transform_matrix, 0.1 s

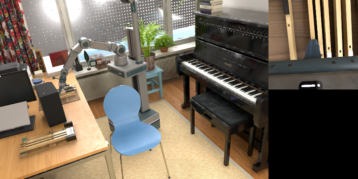R 740 -163 51, 42 -12 -90, -29 -96 0, 0. Base. Camera 1326 2060 1039, -50 -74 -44, -79 60 -12
matrix: 0.860 -0.286 0.422 0.740 -0.258 -0.958 -0.125 -0.163 0.440 -0.001 -0.898 0.051; gripper: 0.000
base: 0.000 0.000 0.000

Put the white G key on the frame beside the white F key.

matrix: 0.860 -0.286 0.422 0.752 -0.257 -0.958 -0.126 -0.166 0.440 -0.001 -0.898 0.049
